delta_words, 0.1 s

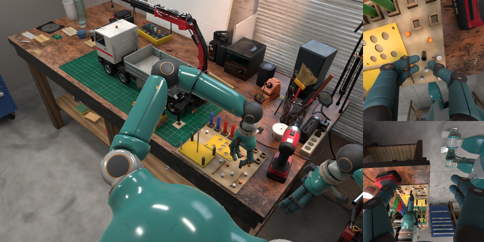R 340 746 478, -25 94 22, -67 0 -74, 110, tips 0 -64 146, 12 63 147, -12 63 147. L 222 852 692, -1 100 0, 53 1 -85, 16, tips 0 17 146, 12 -16 146, -12 -16 146. Base. Camera 1735, 0 69 73, 100 0 0

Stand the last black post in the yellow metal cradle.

R right 0 open 1t500500500i500500500m500500500 L right 2 down 12 near 1 close 1t500500499i500500500m500500500 B500500500
